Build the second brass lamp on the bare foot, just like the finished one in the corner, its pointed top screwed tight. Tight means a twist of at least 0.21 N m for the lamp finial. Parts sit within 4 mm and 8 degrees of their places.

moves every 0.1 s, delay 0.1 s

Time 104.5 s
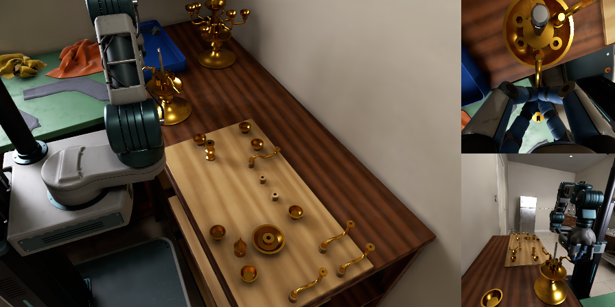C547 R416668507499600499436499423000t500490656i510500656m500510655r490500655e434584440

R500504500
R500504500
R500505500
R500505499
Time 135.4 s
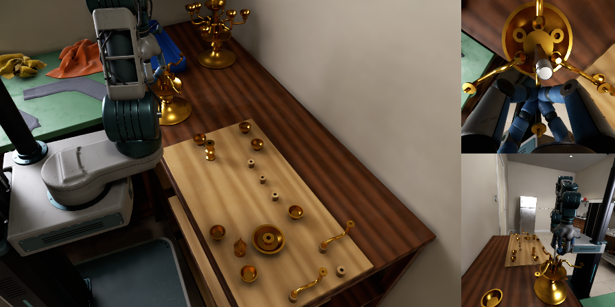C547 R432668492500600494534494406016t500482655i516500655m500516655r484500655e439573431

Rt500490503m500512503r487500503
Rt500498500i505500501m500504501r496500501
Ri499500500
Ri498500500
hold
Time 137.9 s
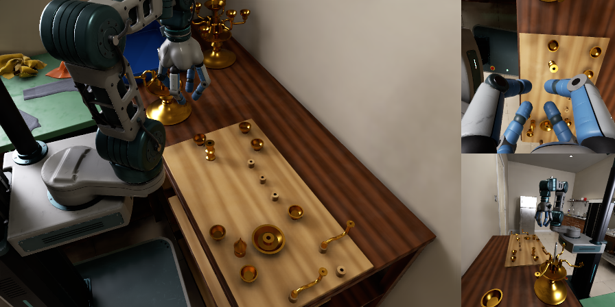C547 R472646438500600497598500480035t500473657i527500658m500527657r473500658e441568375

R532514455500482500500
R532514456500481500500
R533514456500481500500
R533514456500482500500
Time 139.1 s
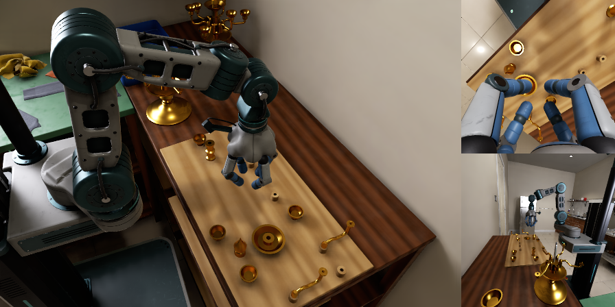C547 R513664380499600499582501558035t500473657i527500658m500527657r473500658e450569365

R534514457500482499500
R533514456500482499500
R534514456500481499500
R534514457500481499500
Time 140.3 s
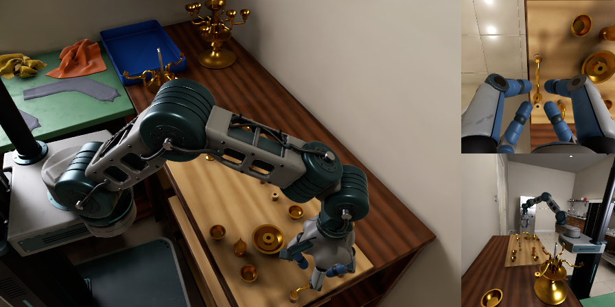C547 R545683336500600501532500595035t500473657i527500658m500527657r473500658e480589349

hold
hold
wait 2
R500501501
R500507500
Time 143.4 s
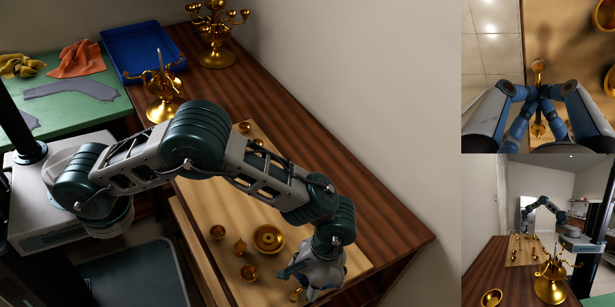C547 R546701337501600500533500595002t500490654i510500654m500510654r491500655e486597348

R499502499i464500469m500464469r538500467
R499499499
R499494499
R497487503
R494481510
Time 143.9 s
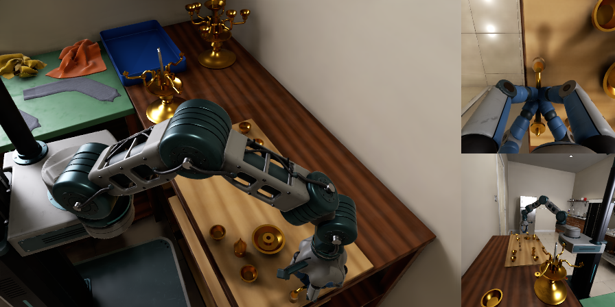C547 R546700337501600500533499595002t500489654i510500654m500510654r491500655e485595348

R488480523500501501500
R482482537500502501500
R479483546500503500500
R476484549500503500500
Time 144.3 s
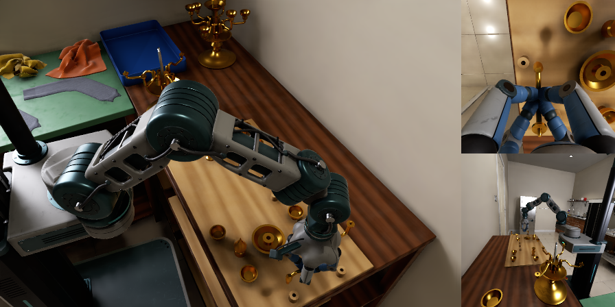C547 R540692348501600500535500594002t500489654i510500654m500510654r491500655e478586355

R475485549500503500500
R475486550500503501500
R476486550501503501500
R476486550501503500500
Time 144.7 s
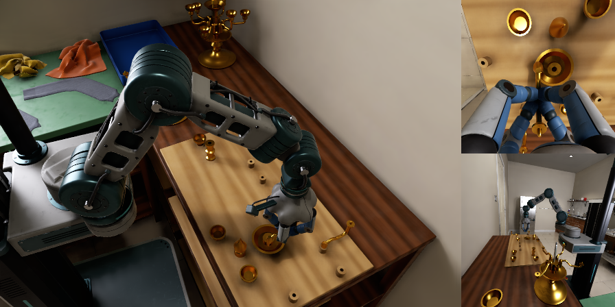C547 R530686369501600500539500592002t500489654i510500654m500510654r491500655e469578364

R475486549501503500500e480490515
R475486550500503501500
R475486549500503501500
R476486550501502500500
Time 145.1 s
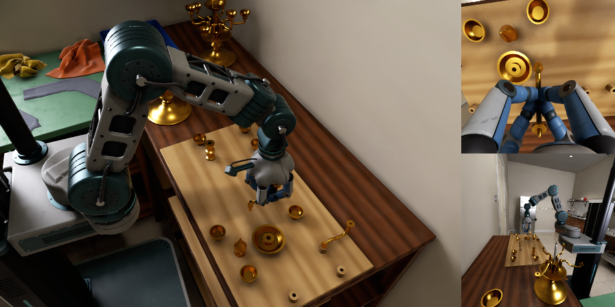C547 R518679392502600500544499590002t500489654i510500654m500510654r491500655e461573372

R475486550501502500500
R475486549500503500500
R475486550500503501500
R476486550501503501500
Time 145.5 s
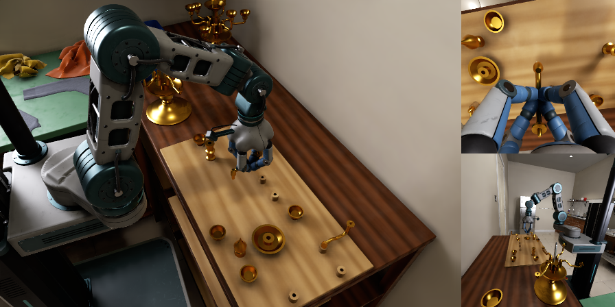C547 R509674411503600500547499588002t500489654i510500654m500510654r491500655e455571378

R476486549501503500500
R475486549500502500500
R475486549500502500500
R476486550501503500500
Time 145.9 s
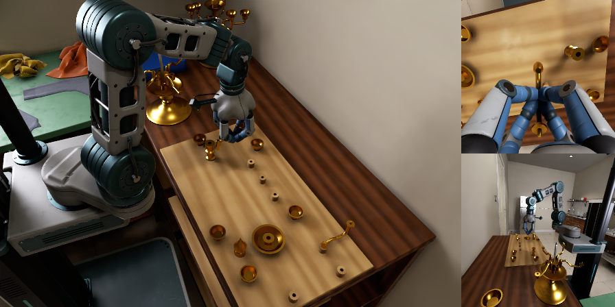C547 R498668432503600500551499586002t500490654i510500654m500510654r491500655e453570386

R476486549501503500500
R475486549500503500500
R475486549500503500500
R475487550501503500500
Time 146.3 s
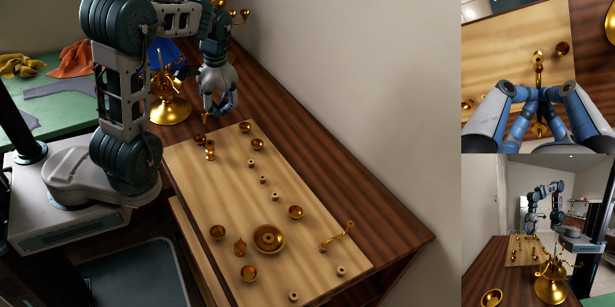C547 R488662453503600500555498584002t500490654i510500654m500510654r491500655e453570396

R476487550501503500500
R476486549500503500500e500506532
R475486549500502500500e499508533
R475486549501502500500
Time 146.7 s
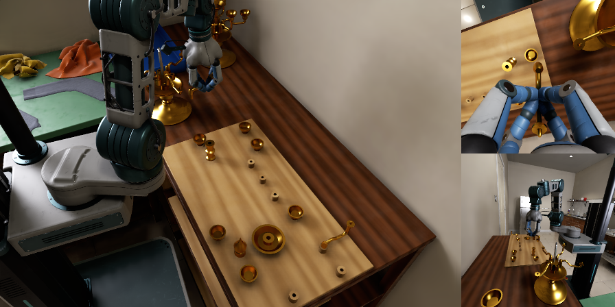C547 R477656474503600500559498581002t500490654i510500654m500510654r491500655e452572410

R475488550501503500500
R476490550501503500500
R476495549501503499500
R476502548501503499500
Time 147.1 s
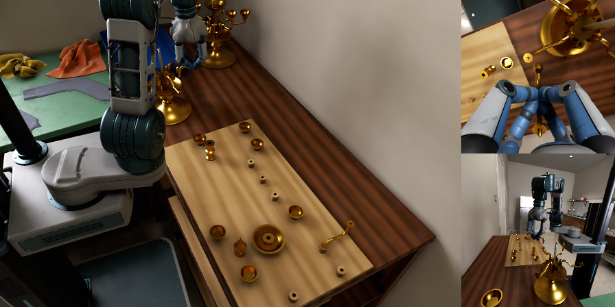C547 R467651496503600501562497579002t500490654i510500654m500510654r491500655e450576428

R479512540
R487521526500501500500
R494523512501501500500
R498518504
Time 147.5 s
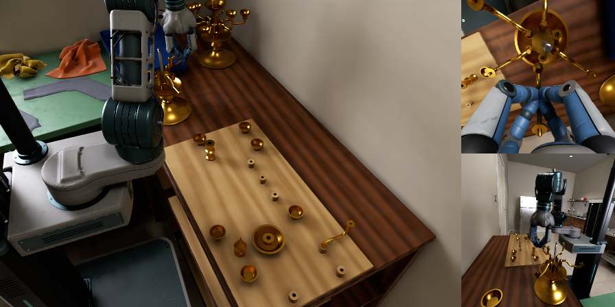C547 R460658510504600500564497577002t500490654i510500654m500510654r491500655e447580440

R499510500
R500504499
R501501499500500500500
hold
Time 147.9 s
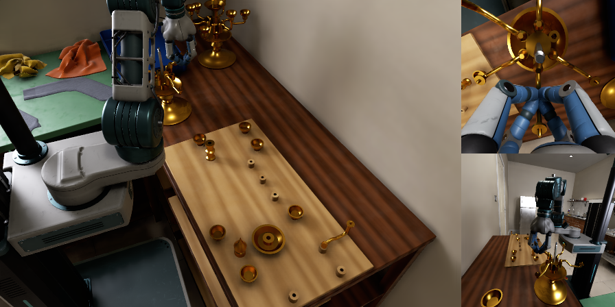C547 R459662511504600501564496577002t500490654i510500654m500510654r491500655e448581440

hold
hold
R500501500501500500500
R499503500
R499504500501501499500
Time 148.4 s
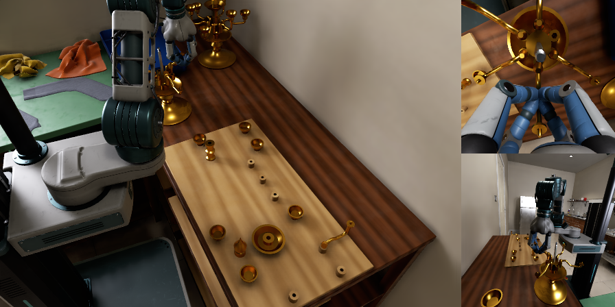C547 R459662511504600502564496577002t500490654i510500654m500510654r491500655e448581440

R500505500501501499500
R500505500
R500505500
R500504500
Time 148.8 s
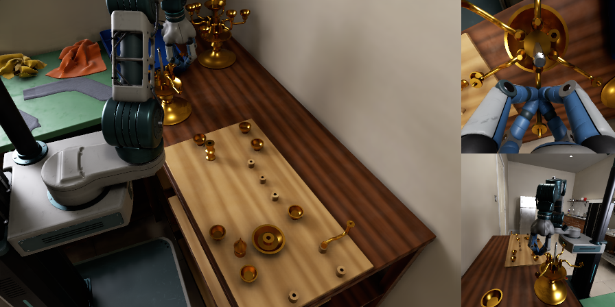C547 R459664511505600503565494576002t500490654i510500654m500510654r491500655e447581440

R500504500
R500505500
R500505500
R500505500
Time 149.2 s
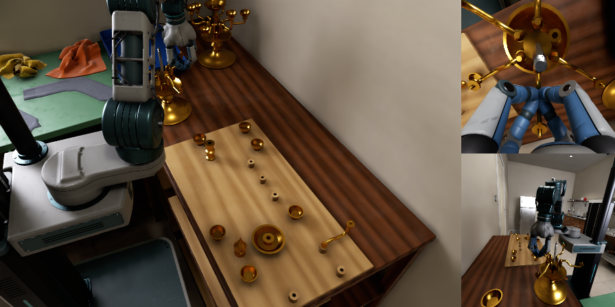C547 R459666511505600503565495576002t500490654i510500654m500510654r491500655e448581440

R500504500
R500504500
R500504500
R500503500
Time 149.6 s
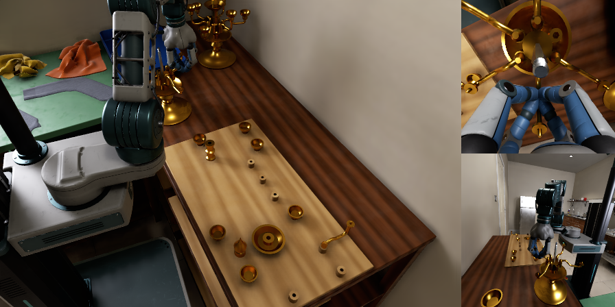C547 R459668511505600503565495576002t500490654i510500654m500510654r491500655e448582441

hold
hold
R500500500
hold
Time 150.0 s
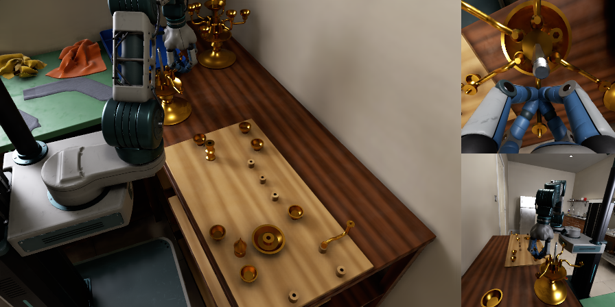C547 R459668511505600503565495576002t500490654i510500654m500510654r491500655e448582441

hold
R500500500
R500500500500500500500
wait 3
Rt500521484i465500470m500465470r537500469
Rt500512491i476500482m500476482r525500481
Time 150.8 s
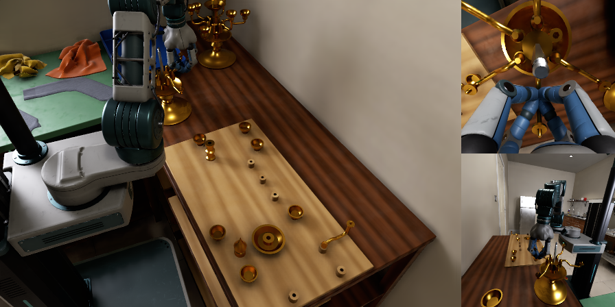C547 R459668511505600503565495576002t500490654i510500654m500510654r491500655e448582441

Rt500496500i499500497m500499497r501500497
Rt500485504i515500503m500515503r484500503
Rt500483504i518500503m500517503r482500503
Rt500483504i519500504m500516503r482500503
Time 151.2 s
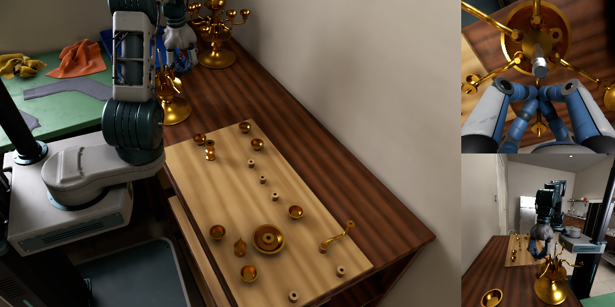C547 R459668511505600503565495576029t500475657i523500656m500523657r477500657e448582441

Rt500495501i509500502m500507501r492500501
Ri502500501r498500501
Rt500503500i498500500m500499500r501500500
hold
R500499500r501500500
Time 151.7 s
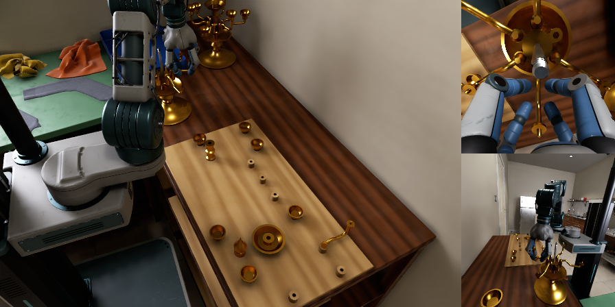C547 R459669511505600503565495576034t500473658i527500658m500527657r473500658e448582441

R500495500
R500490499
R500480499
R500469500
